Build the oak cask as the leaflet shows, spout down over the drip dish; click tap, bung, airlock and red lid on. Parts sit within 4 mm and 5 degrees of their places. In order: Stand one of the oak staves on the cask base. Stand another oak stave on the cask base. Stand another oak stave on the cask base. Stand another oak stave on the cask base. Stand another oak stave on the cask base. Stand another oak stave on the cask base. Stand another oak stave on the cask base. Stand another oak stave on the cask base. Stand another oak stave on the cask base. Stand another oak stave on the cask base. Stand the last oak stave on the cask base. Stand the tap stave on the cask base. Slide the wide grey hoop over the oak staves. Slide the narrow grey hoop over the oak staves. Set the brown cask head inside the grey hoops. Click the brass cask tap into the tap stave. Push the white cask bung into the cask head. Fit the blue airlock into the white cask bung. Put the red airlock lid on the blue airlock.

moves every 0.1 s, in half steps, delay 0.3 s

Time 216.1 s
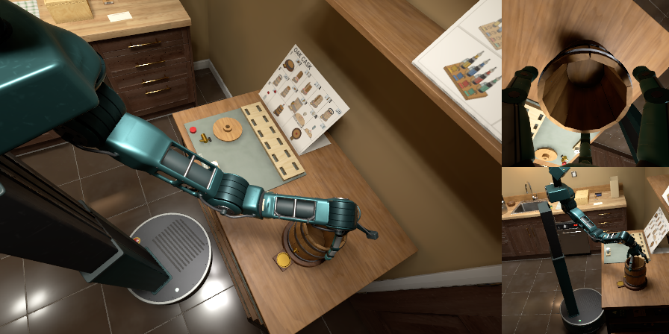C560 R579682302501600500411501454148t500413651i575543651m425543651e501642310

R500458502t500514501i490494501m510494501
R498444504t500513501m510494501
R492448515500496504500t500509500i490494500m510494500
R479460545497488508500t500506500i490494500m510494500
R464476576495478513500t500504500i490494500m510494500
R451500604494470515500t500504500i489494500m510494500
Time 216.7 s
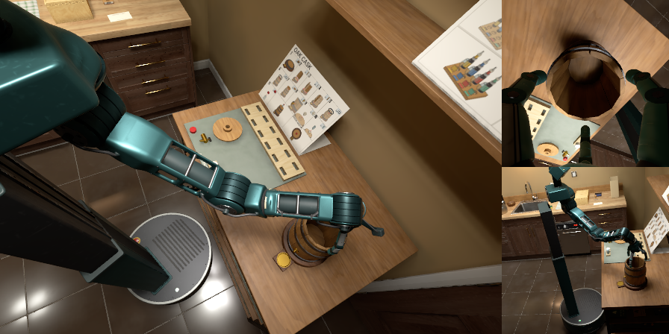C560 R578673303501600500411501454132t500427653i565538652m435538653e502640309

R444518615494466517500t500505500i489494500m510494500
R441532619494466517500t500507500i489494500m510494500
R440536613496466515500t500508500i489494500m510494500
R440542611498466514500t500509500i489494500m510494500
R439546609499464512500t500509500i490494500m510494500
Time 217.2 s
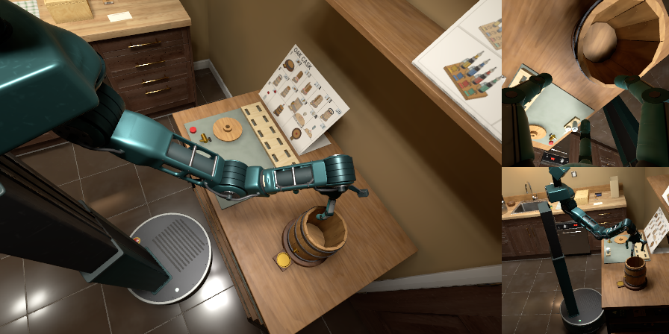C560 R567672325490599494425488435103t500435653i549529652m450529653e502643320

R437548609501464510500t500509500i491495500m510494500
R435548608503466508500t500508500i496498500m504497500
R435548608503466508500t500511500i496498500m504498500
R433548606503466506500t500512500
R431548604504466504500t500502499i495497499m505497499
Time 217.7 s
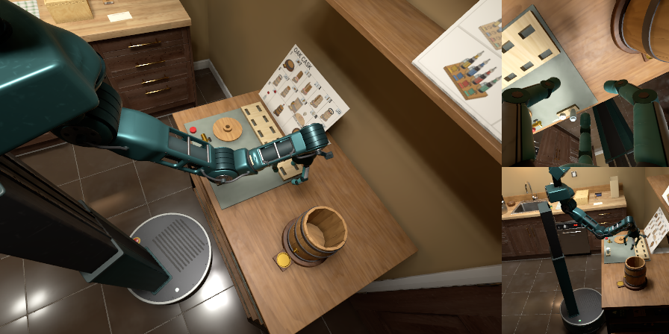C560 R551683354483598487451480415072t500449653i535520652m465520653e495652336

R431546604508466501500t500508498i486492496m514492496
R429544604510466499500t500501500i499500500m501499500
R427544603510468499500t500509499i493496498m507496498
R424544601510470497500t500501501i507504502m493504502
R422542599510470495500
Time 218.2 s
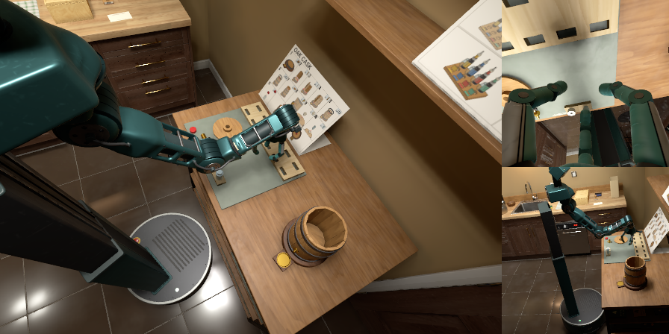C560 R533695382484598486480483404049t500461651i526515651m474515651e483660348

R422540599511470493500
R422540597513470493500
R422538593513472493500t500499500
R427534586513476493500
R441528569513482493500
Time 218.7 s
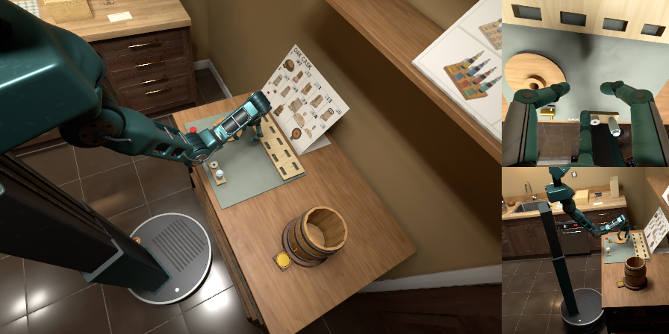C560 R513707408492599490507491401056t500463652i531518652m468518653e470666356

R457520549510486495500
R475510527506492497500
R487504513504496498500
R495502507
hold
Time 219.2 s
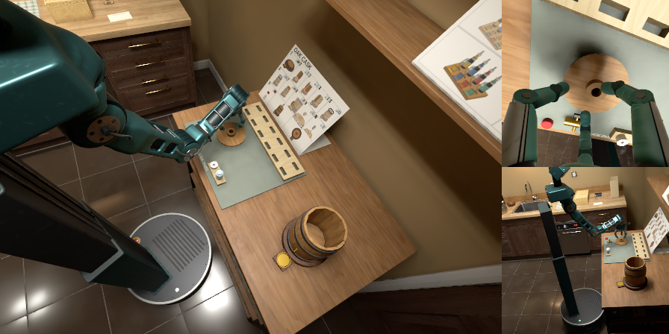C560 R498714427499600499525499403058t500463652i532518652m468519653e461669361

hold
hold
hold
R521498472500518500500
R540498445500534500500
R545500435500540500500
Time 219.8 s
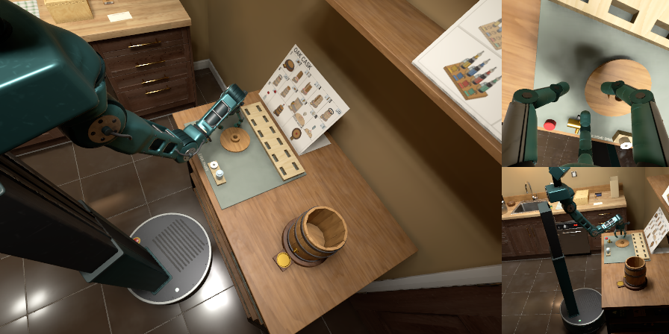C560 R497714428500600500526500403058t500463652i532518652m468519653e459669361

R536502444500534500500
R522502463500524500500
R512500483500512500500
R503502494
R502502498500502500500
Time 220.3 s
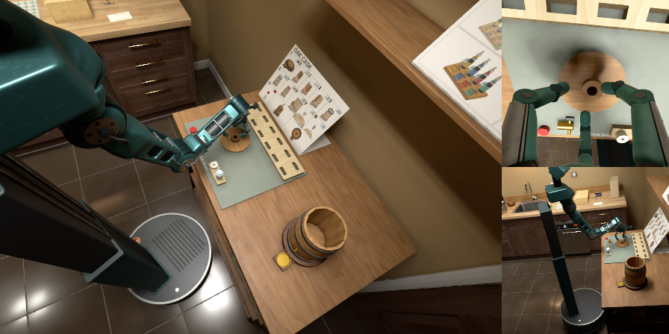C560 R505714415500600500499500400058t500463652i532518652m468519653e459672354

hold
hold
hold
hold
hold
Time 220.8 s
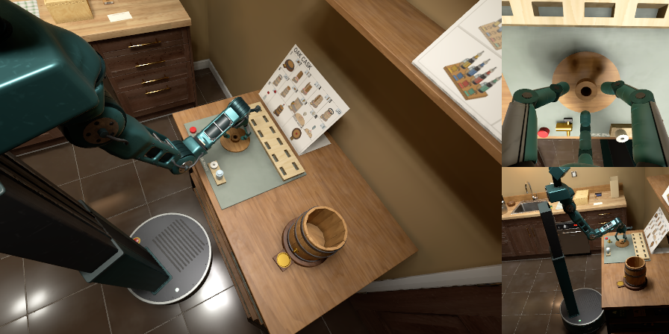C560 R506715414500600501495501400058t500463652i532518652m468519653e458673352

R500512498498500498500
R500526496
R498532496
R498528498
R500518500
R500512502
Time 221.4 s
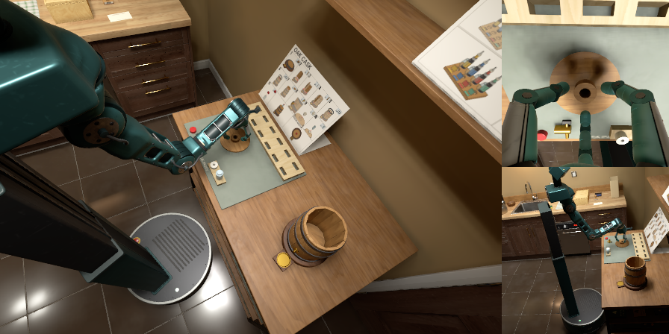C560 R506717413500600500495500400058t500463652i532518652m468519653e458673352

hold
R500502500
hold
hold
Rt500505500i496498500m504497500
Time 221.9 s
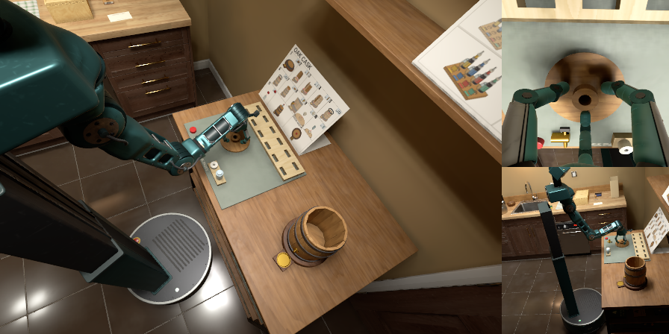C560 R506722413500600500495500400058t500463652i532518652m468519653e457673352

hold
Rt500505500i496498500
Rt500505500i496498500m505497500
Rt500505500i496498500
Rt500505500i496498500m504497500
Rt500505500i496498500m505497500
Rt500500501i496498500
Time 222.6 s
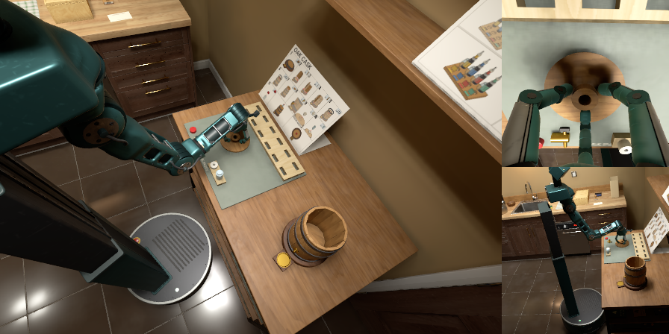C560 R506722413500600500495500400045t500470652i527516652m473516653e457673351

R500500500t500499500i496498500m502499500
Rt500502499i499499499m502499499
Rt500514494i486492493m515491493
Rt500525489i473484484m528484483
Rt500530484i465480476m536479475
hold
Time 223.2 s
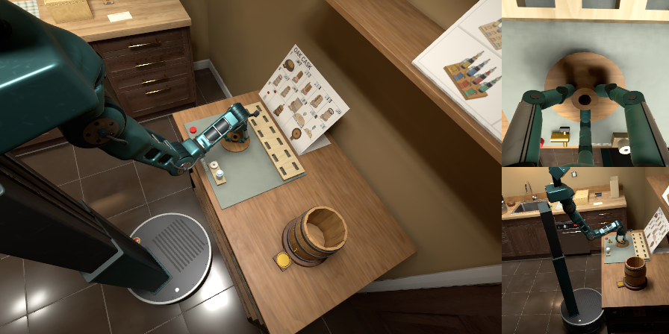C560 R506722413500600500495500400036t500473652i522513652m477513652e457674351

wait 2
R500480500
R502460498
R513444489500502500500
R527436475500506500500
R552430456500512500500
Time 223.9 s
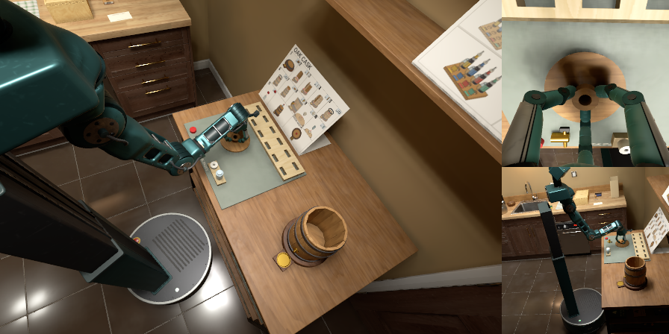C560 R506721413500600499495499400033t500475652i521512651m478512652e457673352

R570432438500516502500
R580438425500518502500
R586444418500520502500
R585446416498520500500
R583448414498520500500
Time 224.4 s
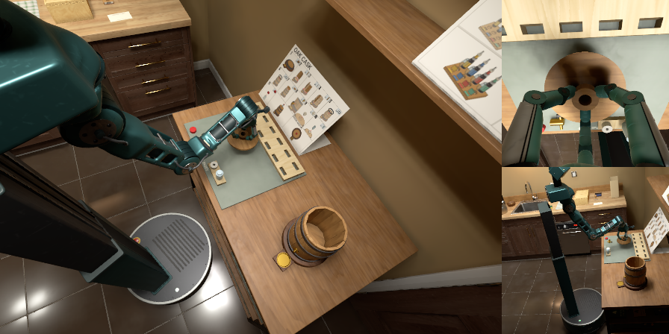C560 R516705405500600500488500401033t500475652i521512651m478512652e464671351

R581450413498522500500m535481476
R581450411500524500500
R579450411500524500500m535481476
R577450409498524498500i466481476m535481476
R574448407498526498500i466481476m535481476
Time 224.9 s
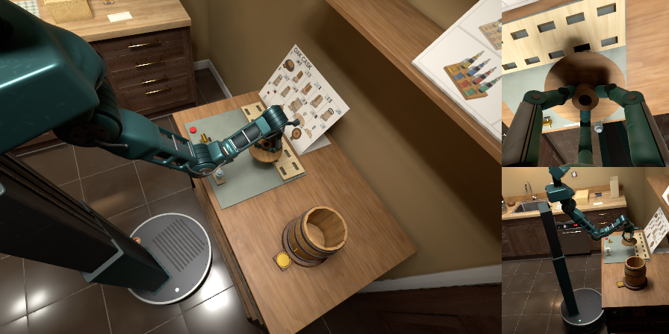C560 R538691383499600500470500405033t500475652i521512651m478512652e479665345

R572448404498526500500i466481476m535482476
R568448402498526500500i466481476m535482476
R564450401496528498500i466481476m535482476
R561454397496530498500i466481476m535482476
R557460391496530500500i466481476m535482476
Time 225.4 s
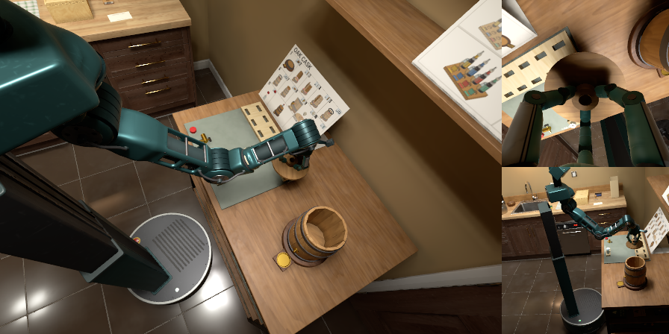C560 R558678359499600500449499414033t500475652i521512651m478512652e493654336

R550472384500532500500i466481476m535482476
R541486381502534498500i466481476m535482476
R531496380502534496500i466481476m535482476
R520502389500532496500i466481476m535482476
R510506410500526496500i465481476m535482476
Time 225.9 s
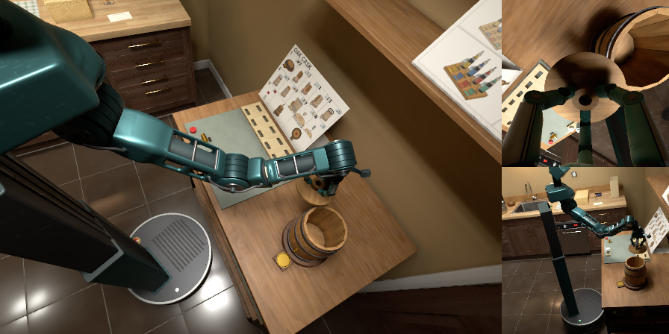C560 R573667331498600498428497431033t500475652i521512651m478512652e504641323

R505508435500520498500i465481476m535482476
R502504464500512498500i465481476m535482476
R502502482500506498500i465481476m535482476
Ri465481476m535482476
R498500498i465481476m535482476
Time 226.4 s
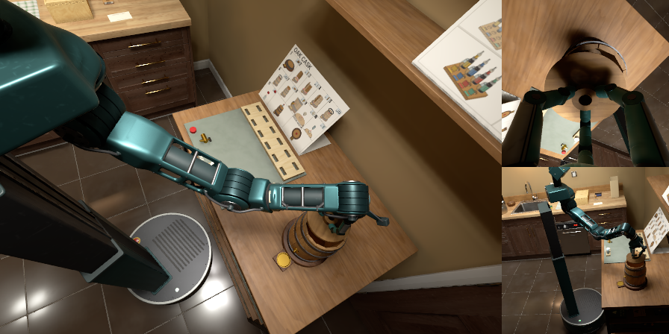C560 R579668304499600500412499453033t500475652i521512651m478512652e504637310

Ri465481476m535483476
Ri465482476m535483476
R500498500i465482476m536483476
Ri465482476m536483476
Ri465482476m536483476
